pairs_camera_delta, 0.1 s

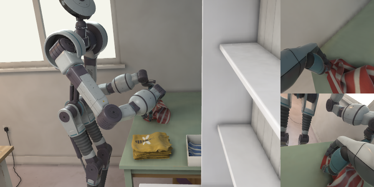R 50 172 2056, 8 93 36, -58 -26 77, 40, tips 21 28 153, 30 88 155, 6 88 154. L 88 33 2420, 4 93 36, -36 35 -87, 0, tips 20 -53 153, 31 -62 155, 6 -57 153. Base. Camera 1685, -7 -93 -35

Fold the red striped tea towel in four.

R: position x=+3 y=+1 z=+0 rotation rx=+1.0 ry=+1.1 rz=+4.1 grip=+1 thumb thumb_x=+0 thumb_y=+0 thumb_z=+0 index index_x=+0 index_y=+2 index_z=+0 middle middle_x=-1 middle_y=+1 middle_z=+1 | L: position x=+0 y=-2 z=+0 rotation rx=+0.3 ry=-0.1 rz=+0.3 thumb thumb_x=+5 thumb_y=-29 thumb_z=-14 index index_x=-3 index_y=+22 index_z=-11 middle middle_x=+1 middle_y=+7 middle_z=-4 | base forward=+0 left=+0 turn_left=+0.0
